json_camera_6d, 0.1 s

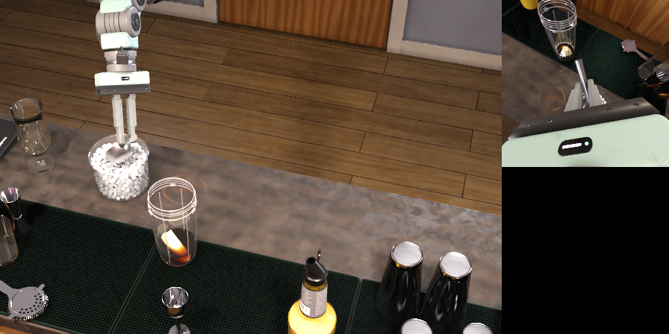R -275 -64 1753, 5 100 8, -90 8 -42, 14. Base. Camera 1361, -1 -72 -70
{"arm": {"position": [-0.275, -0.064, 1.753], "rotation": [0.427, 0.051, -0.903, -0.903, 0.085, -0.422], "gripper": 0.014}, "base": [0.000, 0.000, 0.000]}

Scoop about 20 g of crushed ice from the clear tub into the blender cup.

{"arm": {"position": [-0.269, -0.067, 1.738], "rotation": [0.458, 0.135, -0.879, -0.889, 0.081, -0.451], "gripper": 0.000}, "base": [0.000, 0.000, 0.000]}
